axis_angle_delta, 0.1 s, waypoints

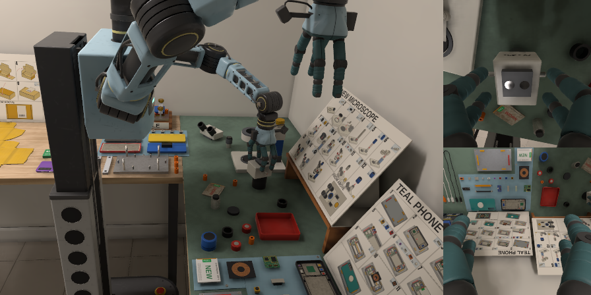R 442 -359 1341, 0 0 -100, 0 100 0, 112, tips 19 -66 131, 19 66 131, -19 66 131, -19 -66 131. L 491 90 907, 0 0 -100, 29 -96 -1, 71, tips 19 44 131, 19 -43 131, -19 -43 131, -19 43 131. Base. Camera 169 -1008 1530, 14 88 -46, 99 -12 7

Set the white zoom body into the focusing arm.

right rotation: -0.40 -0.85 0.35 0.1
left position: 0.0 0.1 -1.2; rotation: -0.22 -0.57 0.79 0.5; gripper: 7.6; thumb: 0.0 0.2 0.0; index: 0.0 -0.3 0.0; middle: 0.0 -0.3 0.0; ring: 0.0 0.3 0.0
base: 0.0 0.0 0.1
